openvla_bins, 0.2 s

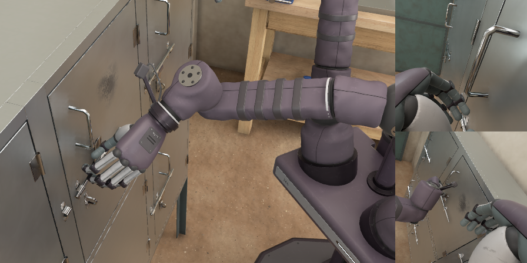R 97 -286 965, -4 73 69, -88 30 -36, 114, tips 15 -24 137, 21 109 141, 4 109 141, -13 110 136, -28 111 118. L -200 55 939, -77 36 53, 19 -67 72, 22, tips 15 -27 138, 21 -64 140, 4 -64 140, -12 -65 136, -27 -68 121. Camera 1938, 4 -73 -69

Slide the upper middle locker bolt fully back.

128 128 128 128 128 128 255 128 128 128 128 128 128 128 128 128 128 128 128 128 128 128 128 128 128 128 128 128 115 129 125 128 128 128 128 128 128 128 128 128 128 128 128 128
